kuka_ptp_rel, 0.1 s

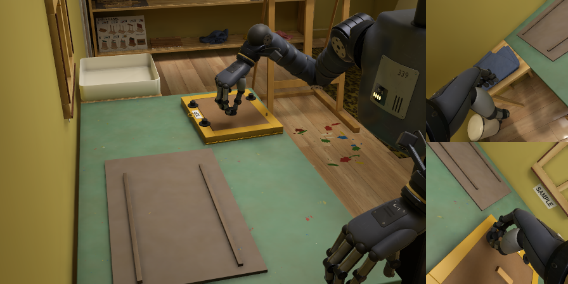R joints -23 47 42 137 66 -87 3, 355 -385 89, 2 -1 -100, 98 22 1, 12, tips 15 32 124, 25 62 126, 6 57 124, -10 43 56, -22 42 51. L joints 68 89 -57 118 82 -64 21, 470 390 173, 0 0 -100, -98 17 0, 72, tips 15 -3 125, 21 -90 125, 4 -91 125, -12 -91 122, -28 -93 108. Torso joints 574. Camera 865 807 688, -31 -82 -48, -93 36 0

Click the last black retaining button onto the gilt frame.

R: PTP_REL {A1 -3.21, A2 -3.86, A3 5.54, A4 1.24, A5 2.98, A6 -1.33, A7 -4.94}
R: GRIP(0.0)
